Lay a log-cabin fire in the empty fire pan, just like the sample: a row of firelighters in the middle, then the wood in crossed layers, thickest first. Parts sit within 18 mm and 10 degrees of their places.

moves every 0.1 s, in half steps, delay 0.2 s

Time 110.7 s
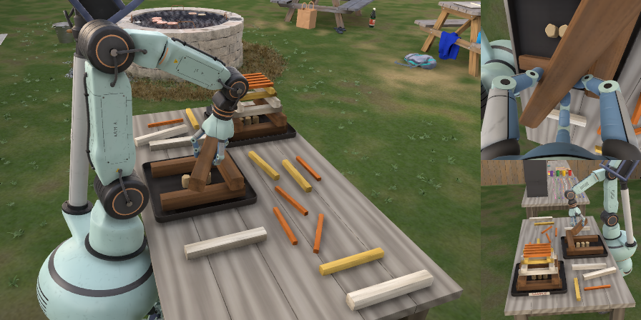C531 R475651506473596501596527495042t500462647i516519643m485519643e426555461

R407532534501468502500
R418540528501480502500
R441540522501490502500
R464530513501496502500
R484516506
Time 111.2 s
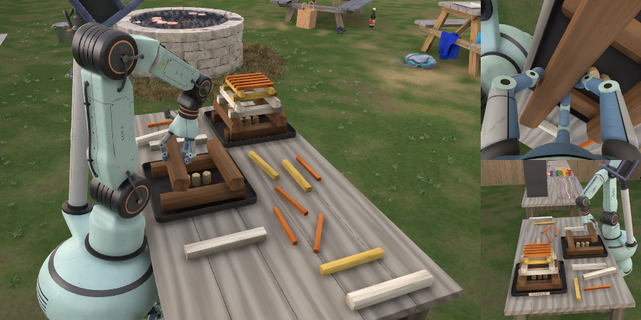C531 R448659515475596491591527531042t500462647i516519643m485519643e431556454

R495504503
hold
hold
R500510500500498500500
R500524500
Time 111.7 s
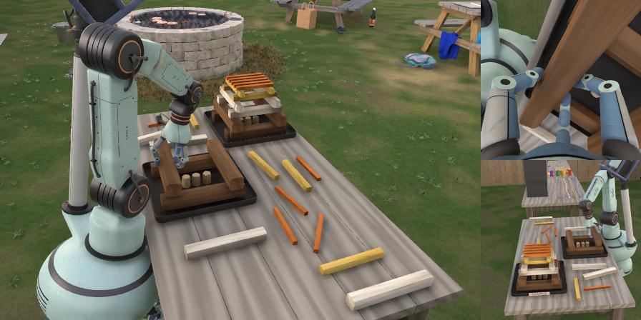C531 R445663516474596491591528532042t500462647i516519643m485519643e432556455

R500526500500498500500
R501522498t500511497i500493499m500494499
R501516498t500504499i500498500m500498500
R500508500t500499500i501500500m499501500
R499506502t500497500i503502500m497502500
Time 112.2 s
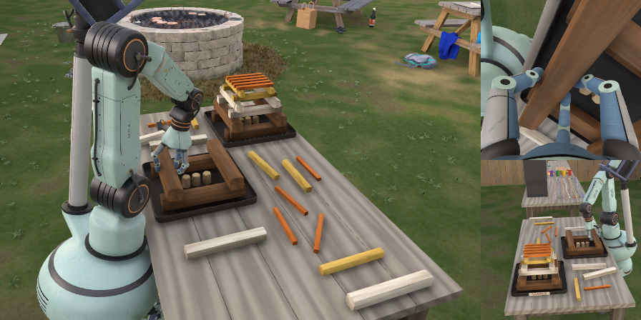C531 R445669516474596490590528533043t500461647i516519643m485519643e434556459

Rt500496500i505503501m495503501
R502504501t500488499i520507502m480507503
Rt500488499i520505503m479505503
Rt500495499i516503502m483503502
Rt500503500i508500501m491500501
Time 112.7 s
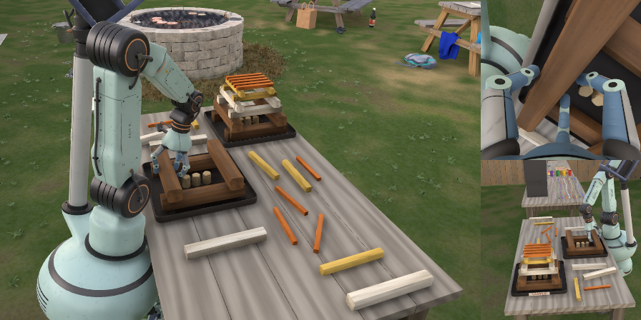C531 R445670516474596491590527533071t500449647i532524646m469524646e434556460

R498498499i504499500m495500500
R498488499t500503500
R501474498i502500500m498500500
R505460497
R514452495t500506500i496497500m504497500
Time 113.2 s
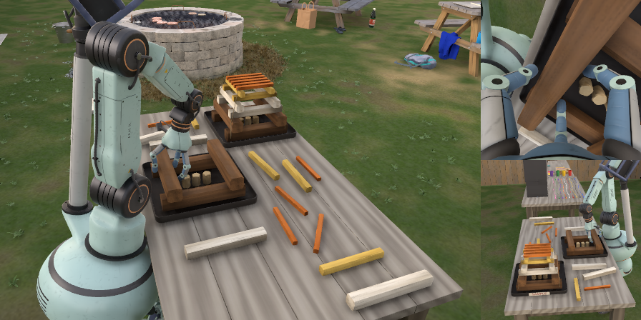C531 R445668516474596490590528533079t500452647i540524646m459524646e434556459

R536454482t500510500
R561460472t500505500
R579464465501508498500t500505500i496498500m504497500
R590468463499520496500i496498500m504498500
R598476463500534494500i496498500m504498500
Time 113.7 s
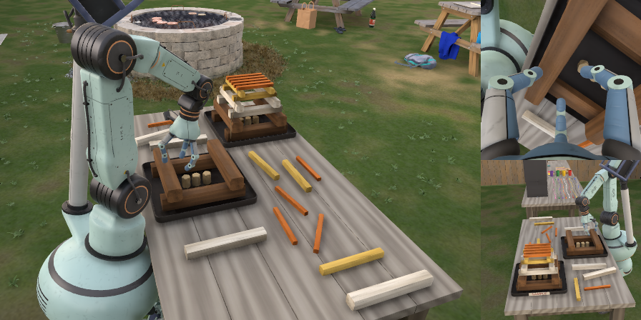C531 R454657512474596491591527532068t500459647i537521646m463522646e428555454

R602486466500544492500t500504499i495497499m505497499
R603496463499552489500t500501500i499499500m501499500
R597506459499556489500
R594516450497556489500m499500501
R585520442495556488500t500499500
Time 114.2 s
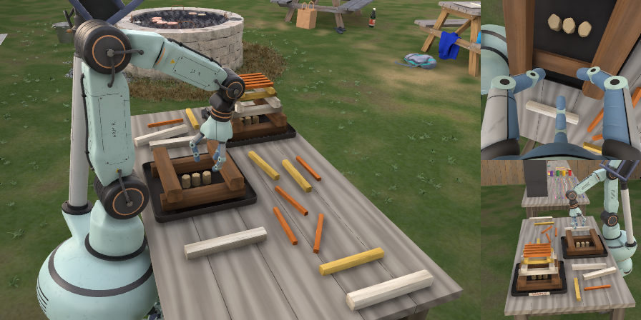C531 R481652502478598501598522496058t500463646i532518646m468519646e425555461

R578520429495558488500
R571522419495558488500
R558524412493558488500
R542526408492558490500
R523530403492558492500
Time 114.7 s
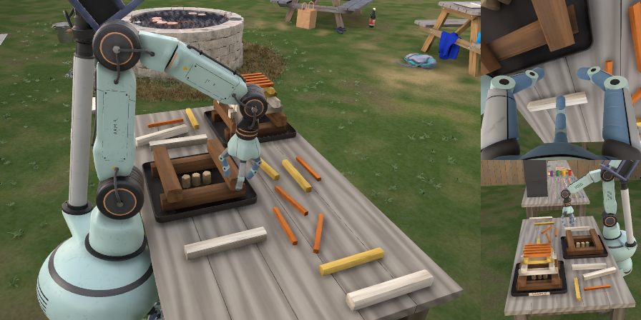C531 R503658482490599507581512442060t500462647i533519646m467519647e432556470

R504534398489558493500
R481536404489552493500
R463538410491548494500
R450536423493536496500
R448532439494522498500
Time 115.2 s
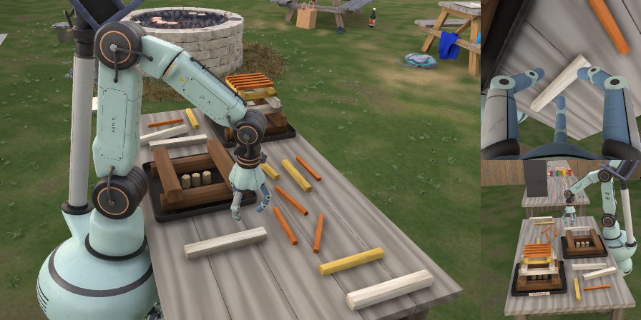C531 R503666456499600503544503410060t500462647i533519646m467519647e432557472

R457522460
R473514476496504501500
R486508490
hold
R500500500500500500500
